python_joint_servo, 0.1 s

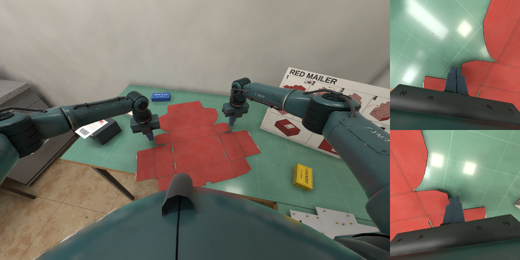R joints 75 25 -93 49 -94 74 -164, 597 -234 29, 0 0 -100, 18 -98 0, 0. L joints 75 29 -95 74 80 -74 57, 532 165 30, 0 0 -100, 17 -99 0, 0. Torso joints 425. Base. Head -5 49. Camera 107 -6 550, 66 -5 -75, -8 -100 0
right.servo_j([1.304, 0.432, -1.627, 0.863, -1.649, 1.290, -2.870])
right.gripper.move(0.000)
left.servo_j([1.301, 0.506, -1.663, 1.290, 1.398, -1.292, 0.992])
left.gripper.move(0.000)
torso.move(0.425)
base.move(0.000, 0.000, 0.000)
head.move(-0.081, 0.850)

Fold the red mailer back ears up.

right.servo_j([1.281, 0.409, -1.630, 0.831, -1.654, 1.266, -2.876])
right.gripper.move(0.001)
left.servo_j([1.273, 0.486, -1.666, 1.256, 1.383, -1.266, 0.985])
left.gripper.move(0.005)
head.move(-0.080, 0.850)
